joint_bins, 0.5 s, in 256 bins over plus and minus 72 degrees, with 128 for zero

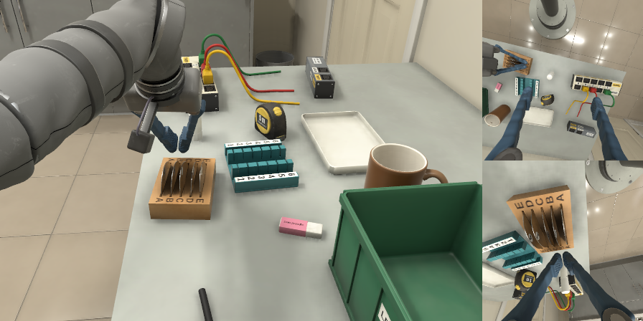R joints 41 36 -60 100 83 -76 2, 521 -69 70, 17 47 -87, -94 34 0, 2. L joints 88 26 -81 86 128 -121 90, 579 110 296, 0 0 -100, 18 98 0, 124. Camera 425 -655 412, 28 79 -54, 94 -33 1

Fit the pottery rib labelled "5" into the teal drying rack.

128 128 128 127 128 129 127 12 128 128 128 128 128 128 128 255
